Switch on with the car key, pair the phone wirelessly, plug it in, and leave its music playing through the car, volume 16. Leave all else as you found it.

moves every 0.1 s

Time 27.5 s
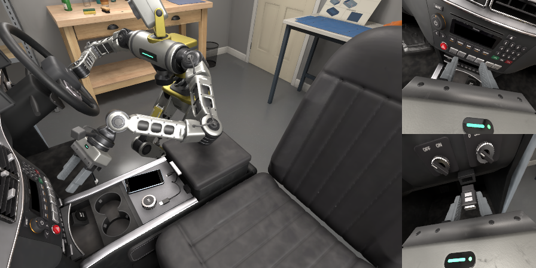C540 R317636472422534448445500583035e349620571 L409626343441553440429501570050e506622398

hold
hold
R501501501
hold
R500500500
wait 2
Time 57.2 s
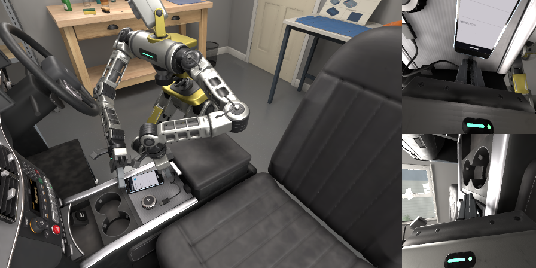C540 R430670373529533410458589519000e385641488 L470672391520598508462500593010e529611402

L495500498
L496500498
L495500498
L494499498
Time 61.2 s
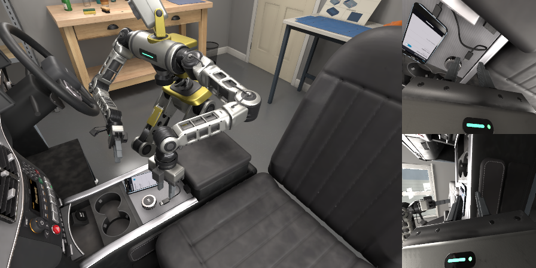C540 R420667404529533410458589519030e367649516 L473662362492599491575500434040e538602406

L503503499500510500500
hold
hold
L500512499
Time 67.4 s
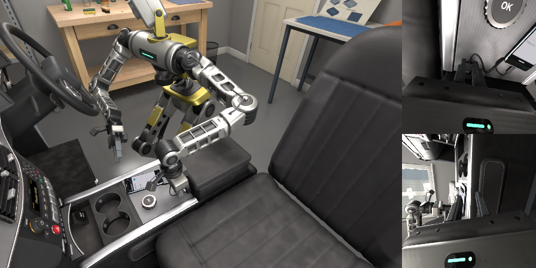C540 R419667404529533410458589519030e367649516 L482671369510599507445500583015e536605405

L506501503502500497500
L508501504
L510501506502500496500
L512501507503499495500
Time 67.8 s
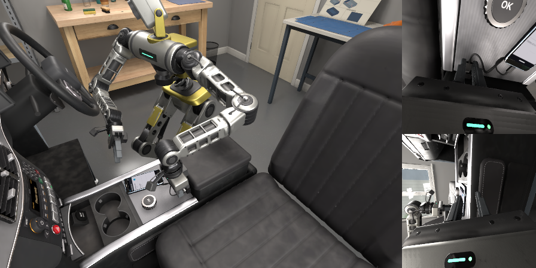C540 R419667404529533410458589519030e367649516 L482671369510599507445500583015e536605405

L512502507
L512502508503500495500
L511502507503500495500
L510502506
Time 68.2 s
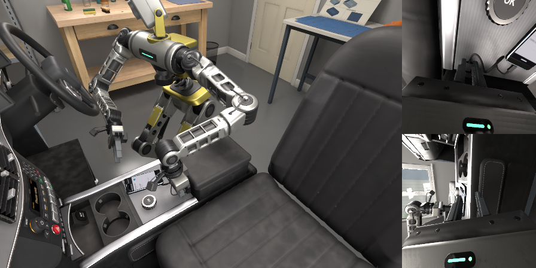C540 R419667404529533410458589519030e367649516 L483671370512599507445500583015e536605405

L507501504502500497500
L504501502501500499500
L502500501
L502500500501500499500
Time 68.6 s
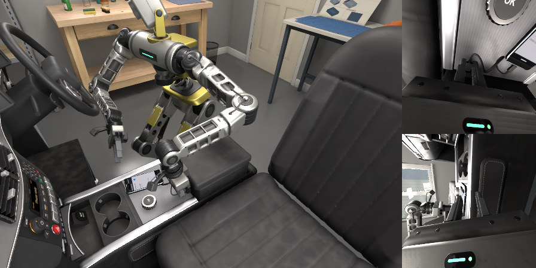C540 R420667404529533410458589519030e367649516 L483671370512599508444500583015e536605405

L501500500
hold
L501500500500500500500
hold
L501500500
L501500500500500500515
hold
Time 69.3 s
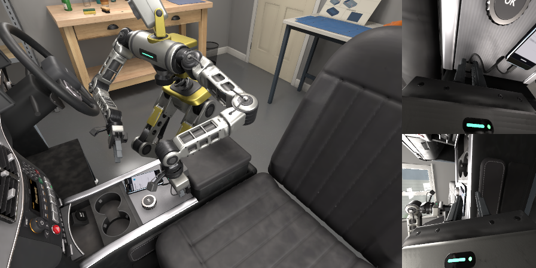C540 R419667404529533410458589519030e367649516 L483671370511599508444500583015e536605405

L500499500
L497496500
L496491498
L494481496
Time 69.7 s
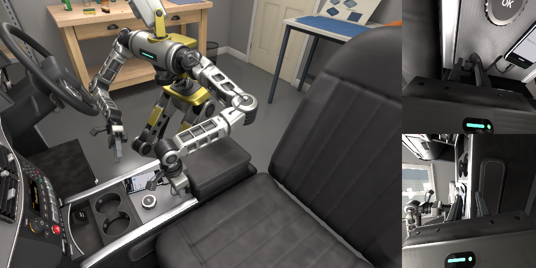C540 R419667404529533410458589519030e367649516 L482670369511599508444500583030e535605404

L491472496
L487473502500502500500
L483479511500504499470
L477488522501507499500
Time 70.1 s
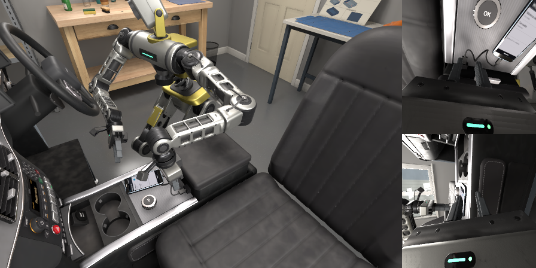C540 R419667404529533410458589519030e367649516 L477659371512599507447500585022e533604403

L472495530501509499500
L472501533501510498500
L475506532501509498500
L481515524501507499500
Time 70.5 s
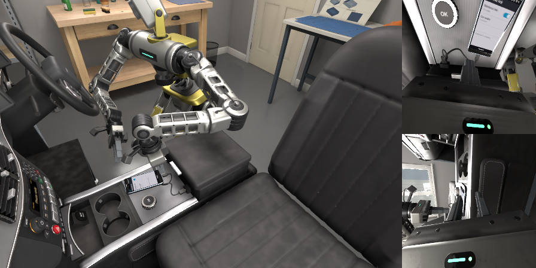C540 R419667404529533410458589519030e367649516 L465659384515599507459500591000e526608400

L488521514500504500500
L494515507
hold
hold
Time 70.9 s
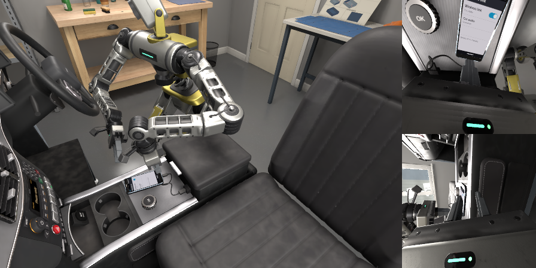C540 R420667404529533410458589519030e367649516 L462664388516599506462500593000e524610399

hold
L501509500501500500500e500500500
L501517500e499502500
L500517500e498503500
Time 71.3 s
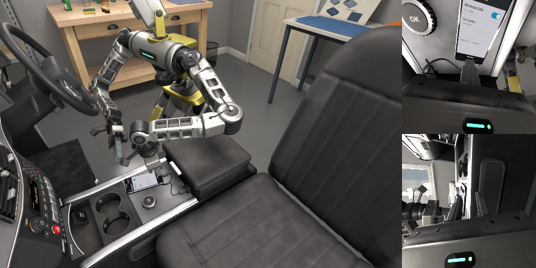C540 R420667404529533410458589519030e367649516 L462669388516598507462500593000e524611399

L500512500
L500506500
L500501500
L500494500
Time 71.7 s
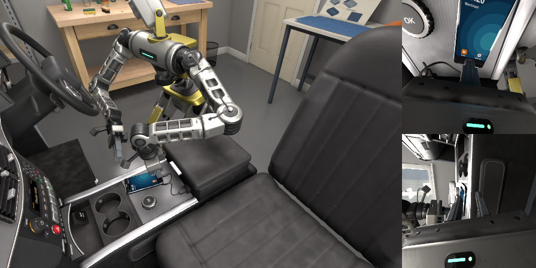C540 R419667404529533410458589519030e367649516 L462671388516598507463500593000e524611399

L500486498
L497483490
L493486483
L495493488
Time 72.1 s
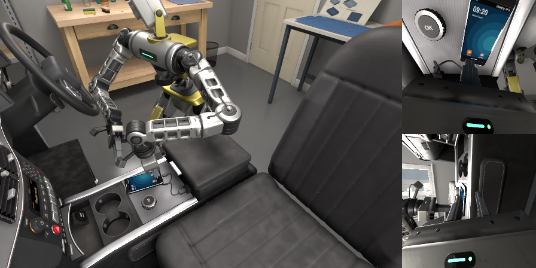C540 R419667404529533410458589519030e367649516 L460665383516599507462500593000e522610398

L498498496
L500500499500500499500
hold
hold
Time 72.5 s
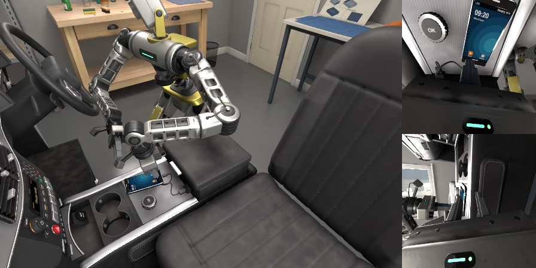C540 R419667404529533410458589519030e367649516 L460664383517598507462500593000e521610398

L500509500
L499518500500500501500
L499518500
L500511500
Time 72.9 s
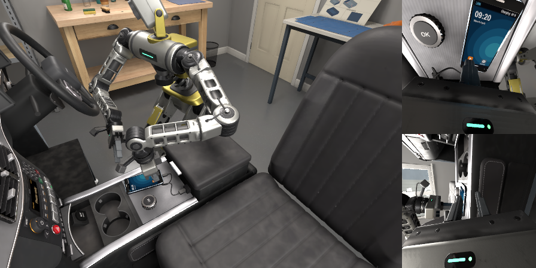C540 R419667404529533410458589519030e367649516 L460671383516598507462499593000e520612398

L500506500
L500501500
L500494500
L497485497498499501500
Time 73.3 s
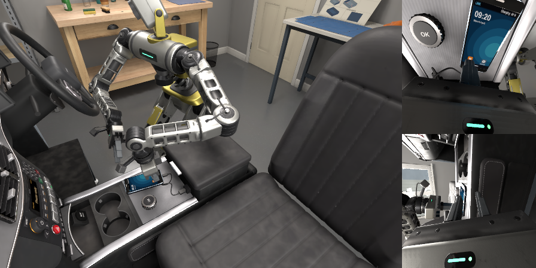C540 R419667404529533410458589519030e367649516 L460669383516599507462500593000e521612398

L482474481490495508500
L466466464482491516500
L458462456479489521500
L457462455480489524500
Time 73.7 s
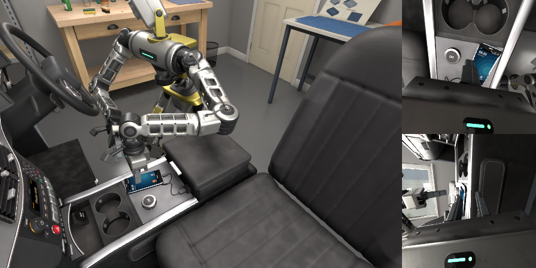C540 R419667404529533410458589519030e367649516 L445654367492598482449512585000e519609397

L459462454481489526500
L460461453482490527500
L460461452483492529500
L460461451483493530500
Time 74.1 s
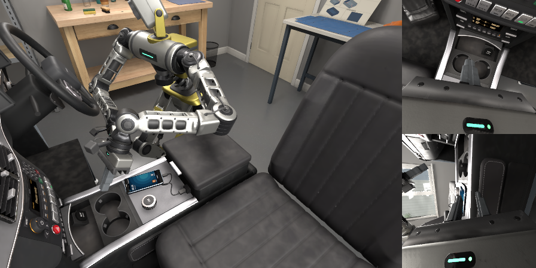C540 R419667404529533410458589519030e367649516 L427637347459579455433507574000e517609396

L460462452482494529500e489505498
L462464456483496526500
L477478473489498516500
L493493491
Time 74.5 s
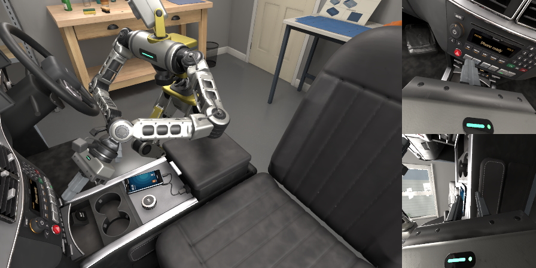C540 R419667404529533410458589519030e367649516 L415625332441554439428500570000e511611395

L500500499499500502500
L500501500
hold
L498501499
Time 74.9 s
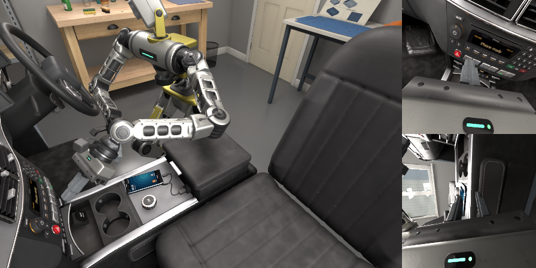C540 R419667404529533410458589519030e367649516 L415625332441553439428500570000e511612395

L489506491500500499500
L479510484
L480509486
L487505491
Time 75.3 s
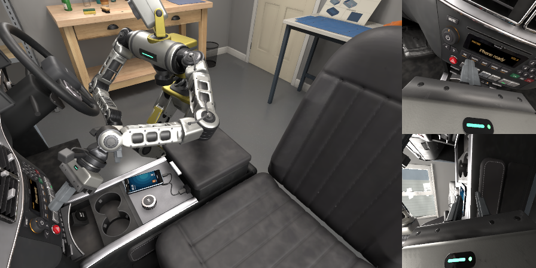C540 R419667404529533410458589519030e367649516 L408629327441553439428500570000e503613394

L494502495
L499500499
L508497505
L515494508501500502540
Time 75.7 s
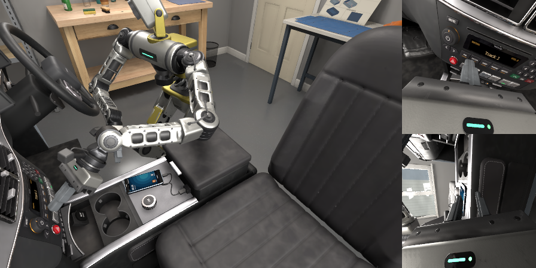C540 R419667404529533410458589519030e367649516 L409628327441553439428500570000e503613394

L516491500507501511540
L513489488513502520540
L512487481516502524518
L512485480516502525500
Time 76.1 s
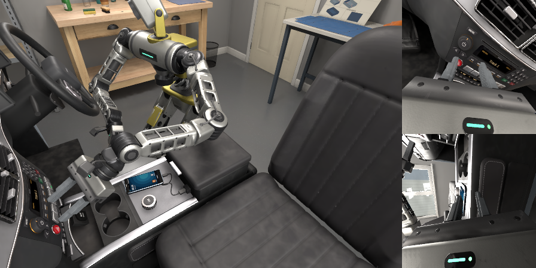C540 R419667404529533410458589519030e367649516 L415623322425544450435466568049e509613395

L512485480516502526500
L511487482515502524500
L507491489509501515500
hold
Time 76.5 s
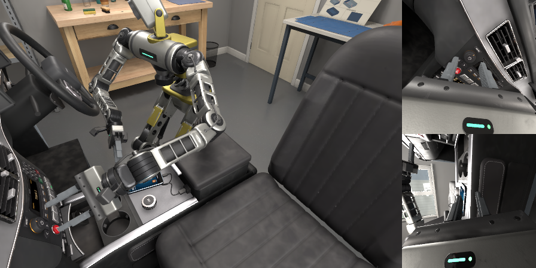C540 R419667404529533410458589519030e367649516 L419618316414529458450439561049e508616396

hold
hold
L491504496
L484506492501501500500
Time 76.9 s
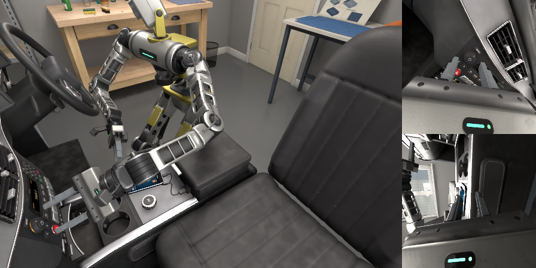C540 R420667404529533410458589519030e367649516 L416619315414529459450439561049e506616396

L482506492
L486505494
L492503497
hold
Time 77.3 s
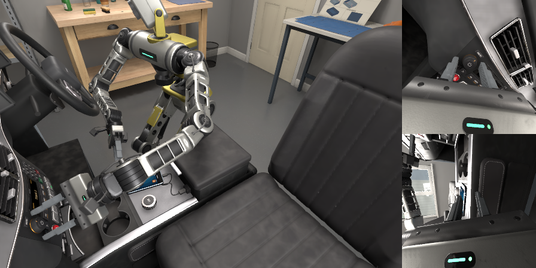C540 R419667404529533410458589519030e367649516 L411621313413529459450438561049e498616395

hold
L500500500500500500460
L500500500500500500460
L500500500500500500460
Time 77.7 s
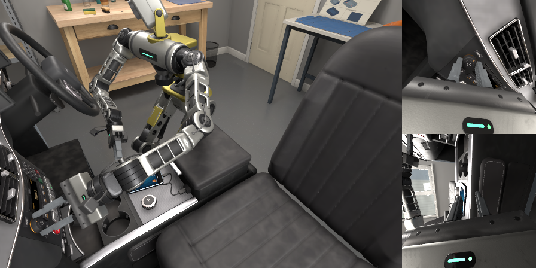C540 R419667404529533410458589519030e367649516 L411621313413529460451438561031e498616395

L501501498500499500490
L501501499500499500490
L501501499500499500490
L501501499499500499500
L501501499493502496500
L501501499485504493500
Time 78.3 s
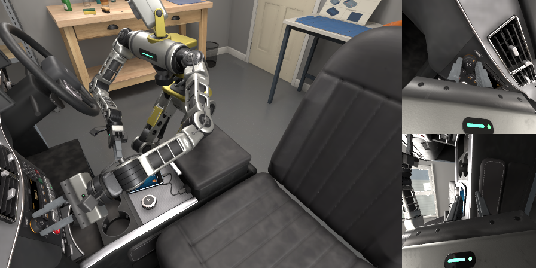C540 R419667404529533410458589519030e367649516 L411621313413529459450445567031e498616395

L501501499476508488500
L501501499468510484500
L501501499464512483500
L501501499463512482500
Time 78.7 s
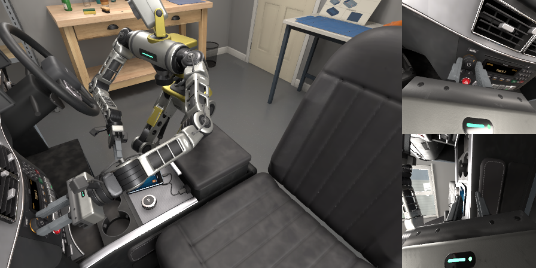C540 R419667404529533410458589519030e367649516 L411621313413529459456494590031e497616395

L501501499464512482500
L501501499464512483500
L501501499464512483500
L501501500466511484500
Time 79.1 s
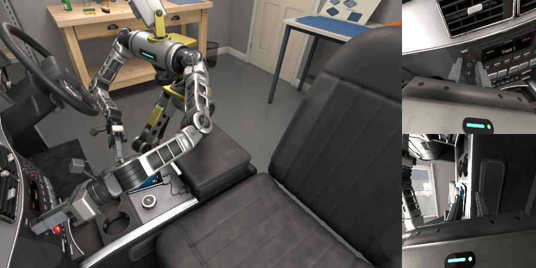C540 R419667404529533410458589519030e367649516 L411621313413529460478551583031e497617395

L500501500478507490500
L500501500492502496500
hold
hold
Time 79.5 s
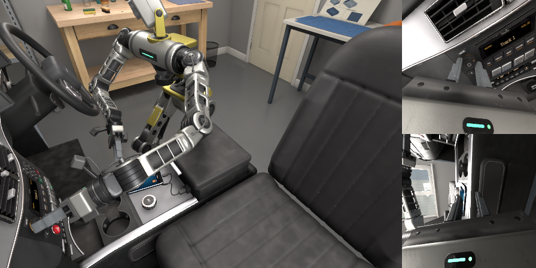C540 R419667404529533410458589519030e367649516 L411621312413529459485563576031e497617395

L501501500500499500519
hold
hold
hold
L501499500
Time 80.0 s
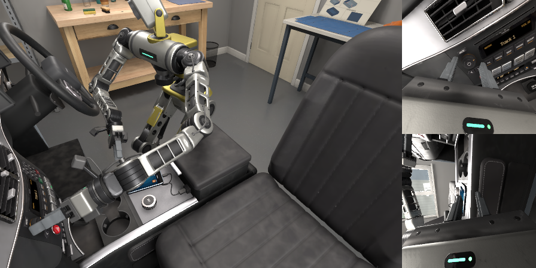C540 R419667404529533410458589519030e367649516 L412621313414529459485563576050e497617395

L503499501
L509497504
L517494508
L525491512
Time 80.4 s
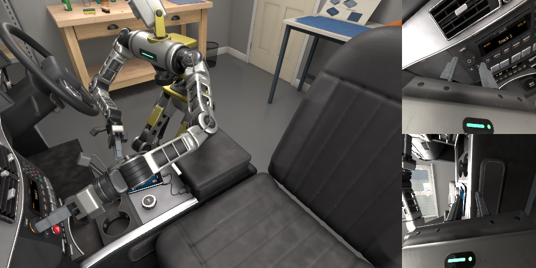C540 R419667404529533410458589519030e367649516 L416619314414529459485563576050e503617396

L531489515
L532489515
L528490513
L518494510
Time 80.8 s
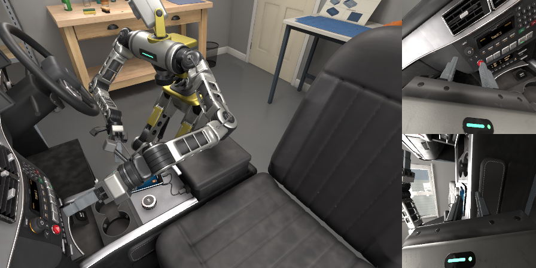C540 R420667404529533410458589519030e367649516 L429615321414529458485563576050e519616399

L508497505
hold
hold
hold
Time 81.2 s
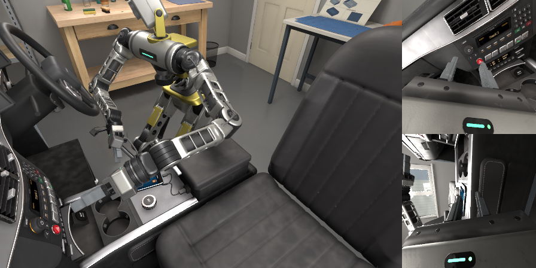C540 R419667404529533410458589519030e367649516 L431614322414529459485563576050e521616400

hold
hold
hold
hold
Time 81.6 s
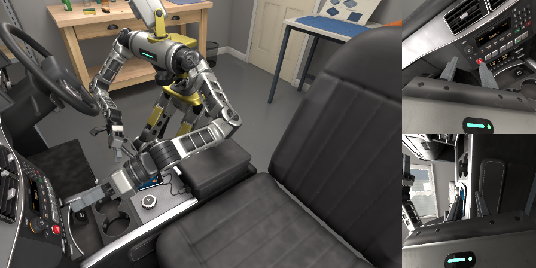C540 R419667404529533410458589519030e367649516 L431614322414529459485563576050e521616400

hold
hold
hold
hold
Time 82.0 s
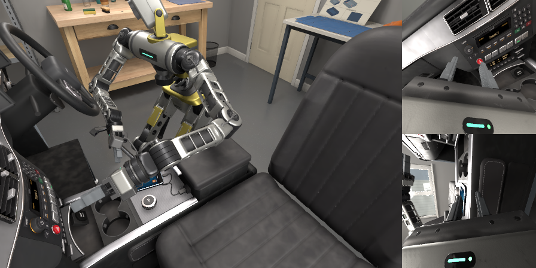C540 R419667404529533410458589519030e367649516 L431614322414529459485563576050e521616400

done
